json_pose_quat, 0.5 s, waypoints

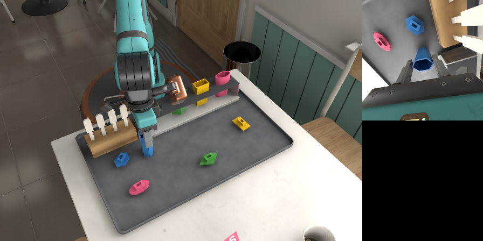R 540 -255 80, 0 0 -100, -98 22 0, 49. Camera 1082 -497 770, -56 38 -73, 57 82 -2
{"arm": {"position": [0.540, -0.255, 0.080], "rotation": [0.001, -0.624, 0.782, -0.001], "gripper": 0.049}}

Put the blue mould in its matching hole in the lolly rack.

{"arm": {"position": [0.537, -0.254, 0.107], "rotation": [0.001, -0.542, 0.840, 0.001], "gripper": 0.044}}
